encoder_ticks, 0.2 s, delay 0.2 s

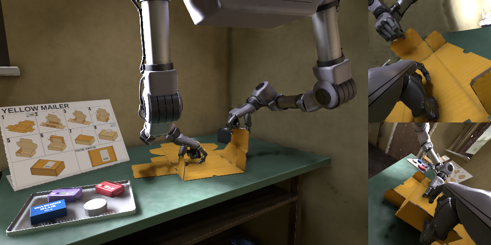R joints -4 19 89 -113 86 86, 346 -167 882, 1 18 -98, 2 98 18, 26, tips 15 18 108, 23 75 110, 5 44 74, -11 40 66, -27 38 59. L joints 1 -3 68 -139 75 76, 352 28 773, 0 -10 -99, 2 99 -10, 24, tips 16 -20 108, 23 -75 109, 5 -44 74, -11 -40 66, -27 -38 59. Torso joints 571. Base. Camera -532 334 1109, 94 -29 -17, -30 -95 -3
2003,2267,3055,760,3024,3031,26,15,18,108,23,75,110,5,44,74,-11,40,66,-27,38,59,2061,2011,2826,471,2905,2910,24,16,-20,108,23,-75,109,5,-44,74,-11,-40,66,-27,-38,59,571,0,0,2048

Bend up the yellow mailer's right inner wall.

2008,2340,2932,855,2999,2916,25,15,19,108,23,75,109,5,44,73,-11,40,66,-27,37,59,2065,2012,2803,485,2896,2892,27,13,-18,111,24,-74,109,5,-44,74,-11,-40,65,-27,-38,59,570,0,0,2048
